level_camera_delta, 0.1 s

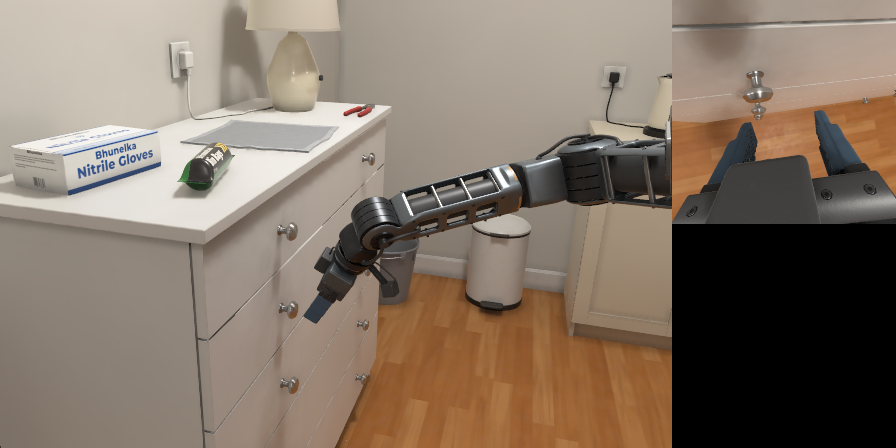R -23 519 1013, -42 83 36, 28 -26 92, 66. Camera 1227, 1 34 94, 100 -2 0

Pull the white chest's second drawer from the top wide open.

R494517485500500500500
